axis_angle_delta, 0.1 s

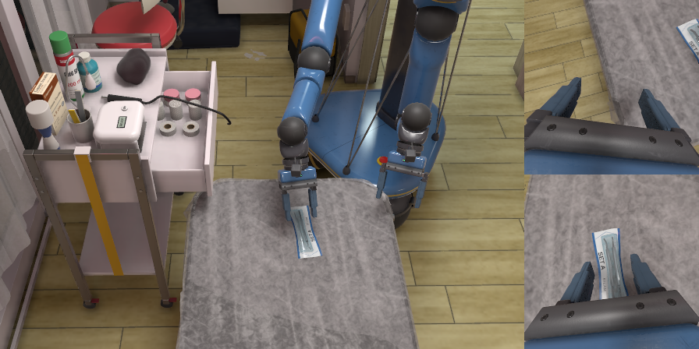R 608 341 541, 26 58 -77, 91 -41 0, 60. L 368 456 561, 45 38 -81, 53 -84 -9, 94. Camera 1261 1118 1791, -38 -56 -73, -83 56 0

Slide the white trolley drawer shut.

right position: -0.8 -1.9 3.1; rotation: -0.51 -0.73 -0.45 1.1; gripper: 5.4
left position: 0.0 0.0 0.0
